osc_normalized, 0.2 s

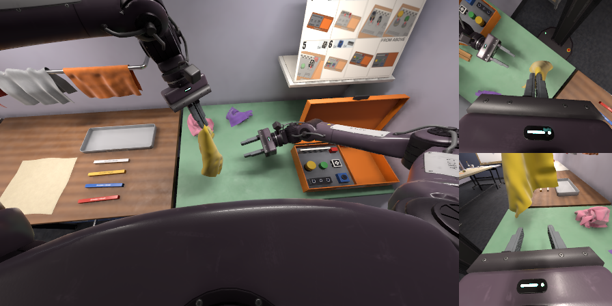R 437 -108 132, -8 95 -31, 100 8 0, 50. L 418 43 351, -33 -27 -91, -53 85 -6, 2. Base. Head -6 62. Camera 120 -8 709, 47 -5 -88, -10 -99 0

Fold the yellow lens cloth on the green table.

[0.007, -0.003, 0.000, 0.002, 0.001, 0.036, 0.09, -0.011, 0.008, -0.003, 0.048, -0.028, -0.186, 0.92, 0.000, 0.000, 0.000, 0.000, 0.000]
